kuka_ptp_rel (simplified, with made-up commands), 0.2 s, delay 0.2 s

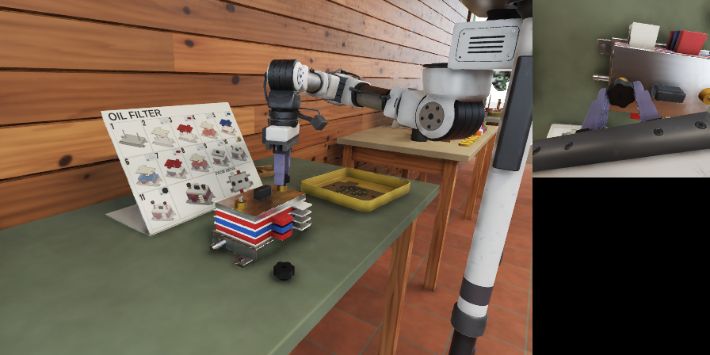R joints 27 96 -79 130 101 -94 -96, 522 224 125, 0 0 -100, -34 94 0, 35. Torso joints 591. Base. Camera 96 832 346, 59 -76 -29, -79 -62 2

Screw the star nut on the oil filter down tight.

PTP_REL {A1 0.33, A2 2.02, A3 -0.93, A4 -0.01, A5 0.93, A6 2.00, A7 24.88}
GRIP(24.9)
